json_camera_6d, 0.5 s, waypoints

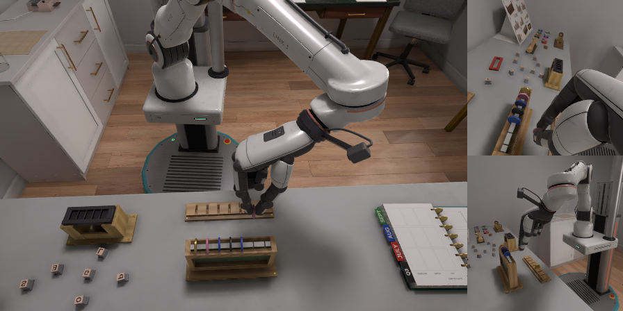R 43 108 532, -9 85 52, -99 -12 2, 0, tips 21 56 177, 24 76 178, 9 62 93, -14 58 83, -30 58 75. Camera 657, 0 -63 -78
{"arm": {"position": [0.043, 0.108, 0.532], "rotation": [-0.080, 0.516, -0.853, -0.993, -0.117, 0.023], "gripper": 0.000, "thumb": [0.021, 0.056, 0.177], "index": [0.024, 0.076, 0.178], "middle": [0.009, 0.062, 0.093], "ring": [-0.014, 0.058, 0.083], "little": [-0.030, 0.058, 0.075]}}

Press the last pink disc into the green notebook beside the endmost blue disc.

{"arm": {"position": [0.042, 0.161, 0.508], "rotation": [-0.078, 0.507, -0.858, -0.993, -0.117, 0.021], "gripper": 0.000, "thumb": [0.022, 0.067, 0.173], "index": [0.025, 0.065, 0.174], "middle": [0.009, 0.064, 0.090], "ring": [-0.015, 0.060, 0.080], "little": [-0.030, 0.059, 0.073]}}
